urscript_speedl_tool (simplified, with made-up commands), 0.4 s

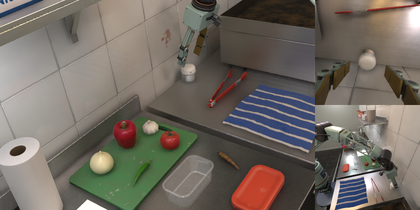R 51 686 1392, -26 94 22, -65 0 -76, 102. Camera 801, -7 55 83, 99 12 0

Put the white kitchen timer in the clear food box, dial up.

speedl(in_tool([0.022, -0.002, 0.139, 0.00, 0.00, 0.00]), a=5)
rq_move(108)
